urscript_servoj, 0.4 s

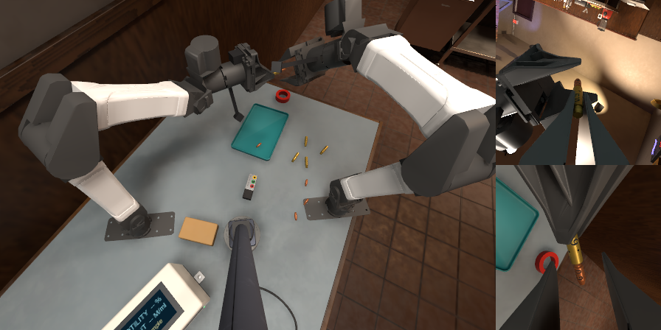R joints 11 -15 111 37 78 81, 404 -153 236, 67 35 -66, 60 27 75, 44. L joints 44 8 114 -32 67 5, 387 -117 235, 38 -92 -2, 92 38 -10, 9. Camera -96 -6 626, 47 -5 -88, -10 -99 0
servoj([0.1907, -0.2697, 1.9358, 0.6431, 1.3531, 1.4205]) # right
rq_move(104) # right
servoj([0.7710, 0.1482, 1.9982, -0.5577, 1.1622, 0.0907]) # left
rq_move(226) # left

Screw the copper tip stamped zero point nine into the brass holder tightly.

servoj([0.1772, -0.4100, 2.2208, 0.2605, 1.3153, 1.4503]) # right
rq_move(111) # right
servoj([0.6870, 0.2342, 1.9809, -0.6323, 1.0625, 0.9643]) # left
rq_move(255) # left
